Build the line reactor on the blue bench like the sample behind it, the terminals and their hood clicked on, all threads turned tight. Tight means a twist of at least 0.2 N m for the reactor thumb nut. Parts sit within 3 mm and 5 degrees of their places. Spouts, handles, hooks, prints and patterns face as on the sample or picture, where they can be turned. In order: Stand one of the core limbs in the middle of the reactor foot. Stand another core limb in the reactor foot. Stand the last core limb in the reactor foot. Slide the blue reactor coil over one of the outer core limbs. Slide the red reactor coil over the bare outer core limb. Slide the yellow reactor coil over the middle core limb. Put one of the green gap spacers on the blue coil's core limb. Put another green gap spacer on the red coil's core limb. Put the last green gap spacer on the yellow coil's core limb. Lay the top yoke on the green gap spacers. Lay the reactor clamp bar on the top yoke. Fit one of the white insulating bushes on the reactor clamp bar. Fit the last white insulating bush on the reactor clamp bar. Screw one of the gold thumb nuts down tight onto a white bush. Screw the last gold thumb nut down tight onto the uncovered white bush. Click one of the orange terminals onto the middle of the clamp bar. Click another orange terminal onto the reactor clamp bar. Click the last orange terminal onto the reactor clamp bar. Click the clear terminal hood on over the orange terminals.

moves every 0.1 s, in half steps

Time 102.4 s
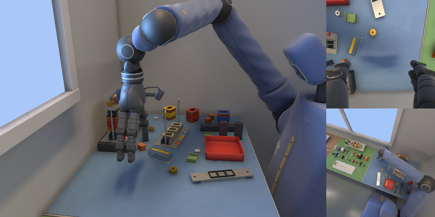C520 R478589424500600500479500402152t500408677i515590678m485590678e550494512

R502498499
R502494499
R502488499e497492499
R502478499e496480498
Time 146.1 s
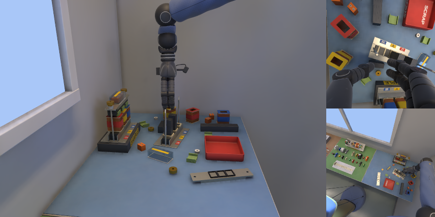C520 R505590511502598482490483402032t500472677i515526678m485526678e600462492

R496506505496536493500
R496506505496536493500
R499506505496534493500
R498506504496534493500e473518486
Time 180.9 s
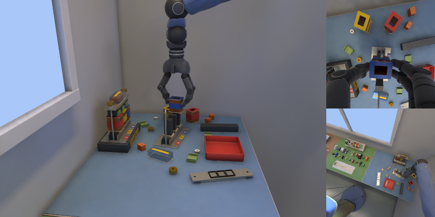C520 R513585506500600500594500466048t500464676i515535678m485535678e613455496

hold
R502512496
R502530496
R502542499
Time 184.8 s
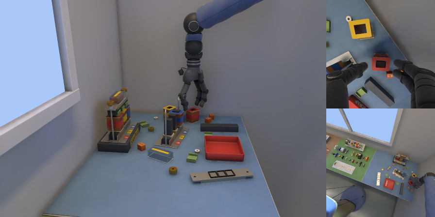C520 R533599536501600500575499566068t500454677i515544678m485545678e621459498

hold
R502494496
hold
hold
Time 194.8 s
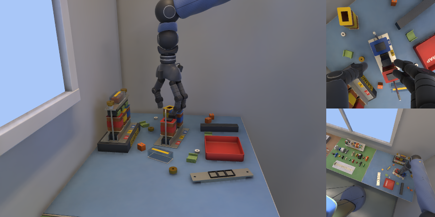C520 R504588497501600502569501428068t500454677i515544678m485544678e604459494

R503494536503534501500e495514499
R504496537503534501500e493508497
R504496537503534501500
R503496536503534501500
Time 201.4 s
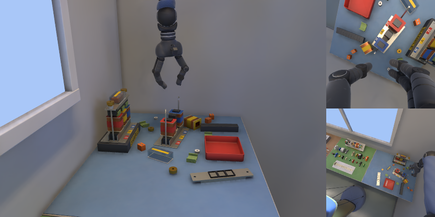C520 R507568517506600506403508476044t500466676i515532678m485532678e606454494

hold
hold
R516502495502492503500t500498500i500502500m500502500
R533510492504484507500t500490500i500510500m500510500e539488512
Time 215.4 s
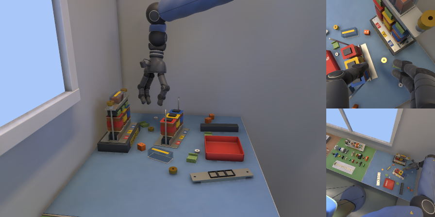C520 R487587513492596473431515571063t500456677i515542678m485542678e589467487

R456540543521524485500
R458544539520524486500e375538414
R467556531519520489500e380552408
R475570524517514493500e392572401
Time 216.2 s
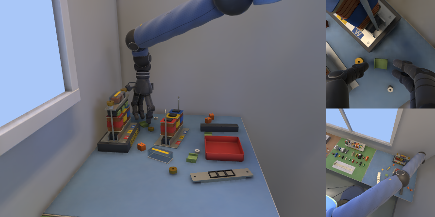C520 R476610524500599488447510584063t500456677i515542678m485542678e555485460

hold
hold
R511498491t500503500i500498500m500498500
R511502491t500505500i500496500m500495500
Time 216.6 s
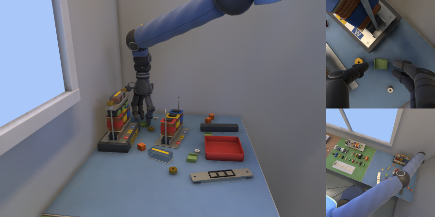C520 R477611524500599489447510584061t500458677i515541678m485541678e555485461

R511508491500502500500t500505500i500496500
R508510490t500505500i500496500m500495500
R509510492t500504500i500496500m500495500
R509510492t500503499i500498500m500498499
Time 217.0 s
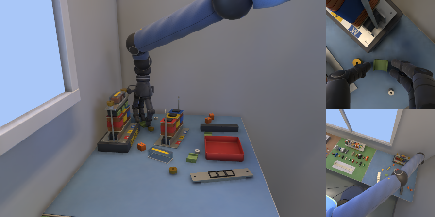C520 R477614524500599488447510584050t500463677i515537678m485535678e554488458

R508506490t500512497i500491499m500491498
R508504490t500503499i500498500m500498500
Rt500509498i500493499m500493500
Rt500494502i500502501m500503502
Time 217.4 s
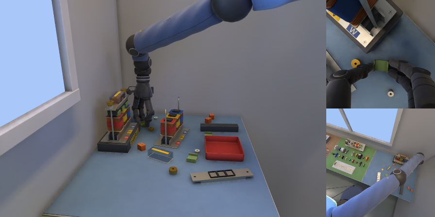C520 R476615524500599489447509584037t500471675i515531677m485530676e553490457

Rm500504503
Rt500493502m500506503
Rt500497500
R512500488t500499500m500507502
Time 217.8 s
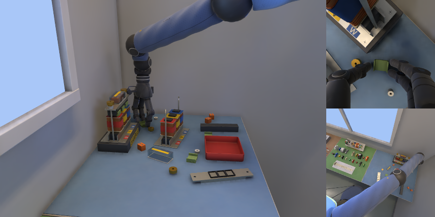C520 R476614524500599489447509584046t500464677i515534678m485531677e553490457

R512500486m500508502
hold
Rm500507502
R510500489t500501500m500507502
hold
Rm500508502
R511498491
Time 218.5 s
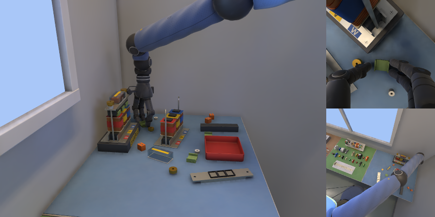C520 R477614524500599489447509585046t500465677i515534678m485533678e554489458

hold
R509498492
R509498492501500502500
Rm500508502
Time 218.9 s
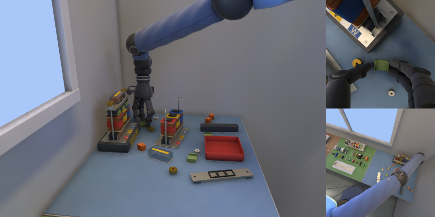C520 R477614524500599490447509584047t500465677i515534678m485534678e555488460

hold
Rm500506502
R508498493497504499500
R508496493497506499500
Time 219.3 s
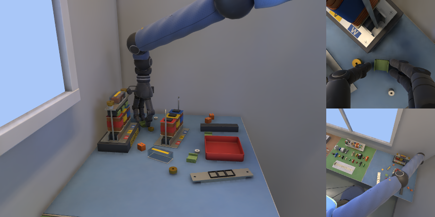C520 R477614524499599489448509585048t500465677i515534678m485535679e554489458

R507496491
Rm500504501
hold
Rm500503501
Rt500504500i500495500m500496500
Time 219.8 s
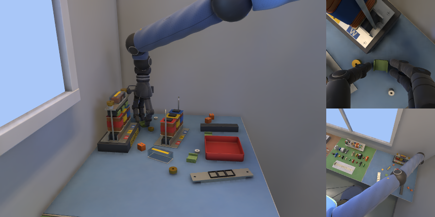C520 R476614524499599489449509586048t500465677i515534678m485536679e553490457

Rt500505500m500493499
Rt500505500i500495500m500493499
Rt500501500i500499500m500498499
Rt500507498i500494498m500494498
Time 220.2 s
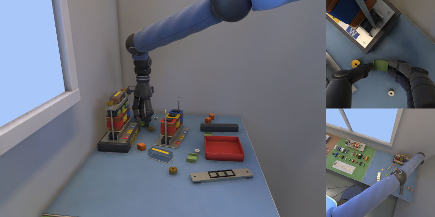C520 R476614524499599489449509586038t500469677i515529678m485530678e553490457

Rt500514496i500489497m500490497
Rt500518494i500486496m500486496
Rt500515495m500488497
Rt500511497i500490498m500490498
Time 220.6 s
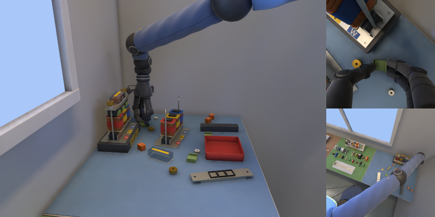C520 R476613524499599488449510586023t500478674i515523677m485524676e553490457

Rt500505499i500494499m500495500
Rt500502500i500497500m500498500
R509498492t500499501i500499500m500499500
R509476492t500498501i500499500m500500501e507488512
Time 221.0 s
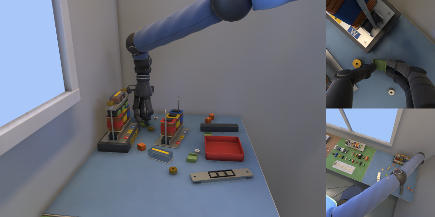C520 R477613524499599488449510586024t500478674i515524677m485525677e553490457

R511450491503500501500t500497501i500500501m500501500e520464534
R514420489503498501500m500500501e538440552
R522406482500494500500t500495502i500504501m500503501
R535416470500482500500t500495501
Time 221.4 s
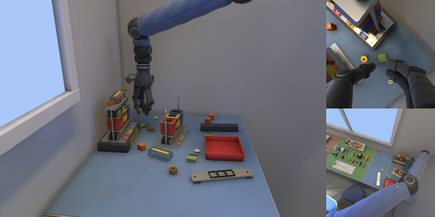C520 R477601524499600490448508585027t500475675i515524678m485525678e566474472

R535444465500478500500i500503500m500502500
R520476479
hold
hold
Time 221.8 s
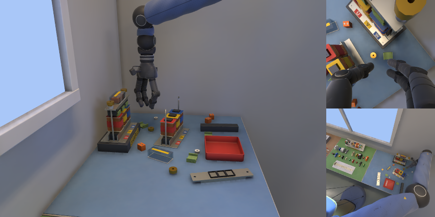C520 R482592519500600490439508579034t500471676i515527678m485527678e574468479

hold
R505494497
Rt500498500i500502500m500502500
R504490495501492502500t500494500i500507500m500507500
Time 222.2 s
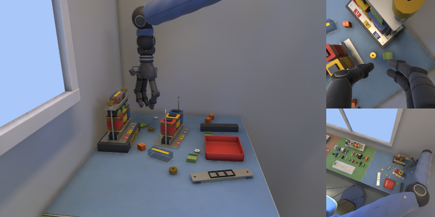C520 R482592519500599490439508579035t500470676i515528678m485528678e575467479

R502488496501484502500
R501482497501474502500
R498478497502466503500t500498500
R500476496502464503500
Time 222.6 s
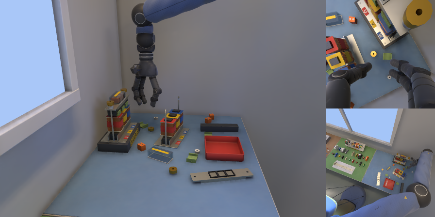C520 R481590519500600491428507569046t500465676i515534678m485534678e575465479

R503476498500464504500
R502476499499464503500
R501476497501464502500
R498476497502464503500
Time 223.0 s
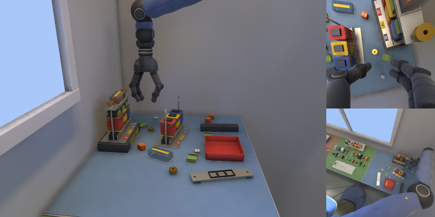C520 R481585519500600491411504546047t500464676i515534678m485534678e575461479

R501476497502464503500e482484490
R502476496501464502500
R501476497501464502500
R501478497502464503500
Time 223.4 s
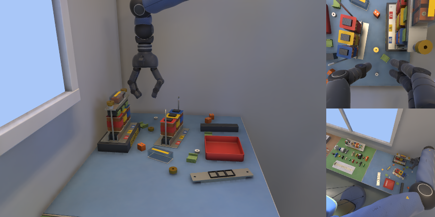C520 R480580520500600492401502516047t500464676i515534678m485534678e574455479

R501478497502464503500
R501478497501464502500
R501478497501464502500
R501482497501464502500
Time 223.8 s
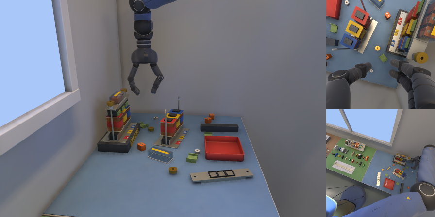C520 R480576520500600493401499488047t500464676i515534678m485534678e574452479

R501484497502464503500
R501486497502464503500e486510488
R501488497501464502500
R501492497501464502500
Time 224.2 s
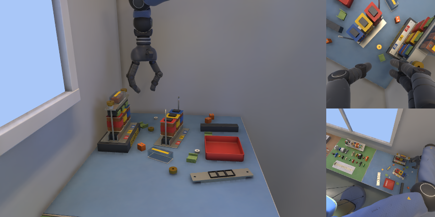C520 R479574520500600494408498461047t500464676i515534678m485534678e574450479

R500490496501464502500
R501490497501464502500e481518488
R501492497501464502500
R503496498501464502500
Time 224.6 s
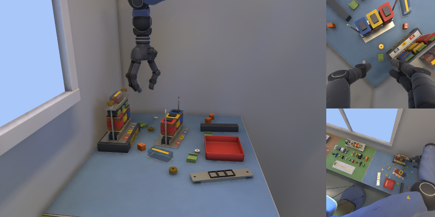C520 R479573520501600494423497436047t500464676i515534678m485534678e574450479

R501494497502464503500
R500496496501464502500e479518489
R501500497501464502500
R499510498501464502500
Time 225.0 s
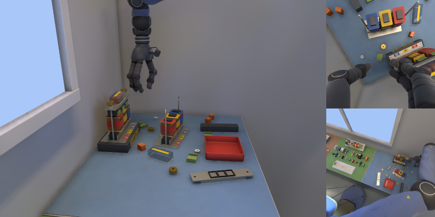C520 R478573520500600495444496417048t500464676i515534678m485534678e573450478

R501514497503464501500
R500518496503464501500e477534488
R501524497501464502500
R502530499501464502500
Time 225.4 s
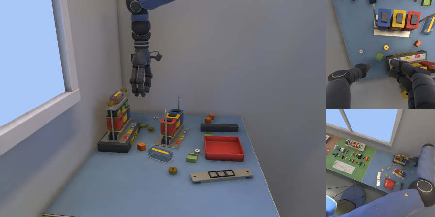C520 R478577520501600496466497406048t500464676i515534678m485534678e571453477

R501528497501464502500e475536485
R501528497501464502500e478542483
R501530497501464502500e478540483
R500530496502464503500e478540483
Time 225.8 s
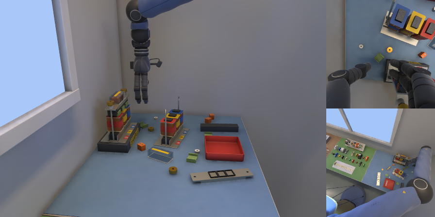C520 R477586521501600497497497400048t500464676i515534678m485534678e569458476

R501528497504464502500e477536485
R502528499503464501500e472530477
R501532495501464502500e472536480
R499528498501464502500e476542479
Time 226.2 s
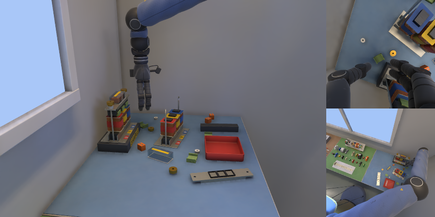C520 R476593521501600498525498403048t500464676i515534678m485534678e567463474

R502528499503464501500e476540479
R502532496503464501500
R499526498501464502500e474538476
R501530497501464502500e471544475
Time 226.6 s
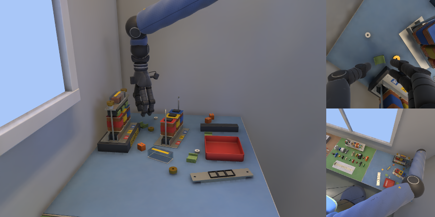C520 R476601521501600499552498414048t500464676i515534678m485534678e565468472

R501532497503466501500e475542473
R501532497503470501500e472538472
R501530495501476502500e473540474
R502516496500486500500e480536475
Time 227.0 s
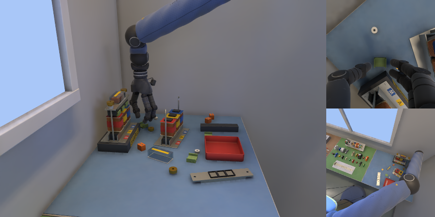C520 R475608521501600500569499427048t500464676i515534678m485534678e562473469

R503504498e482528478
Re485520483
hold
hold
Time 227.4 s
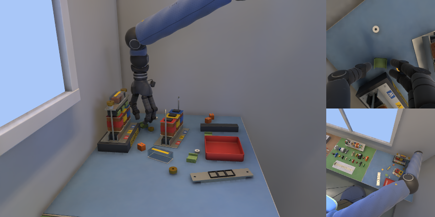C520 R475610521501600500571499430048t500464676i515534678m485534678e562474469

R505502497
R504512495501498502500
R502516496
R503514498
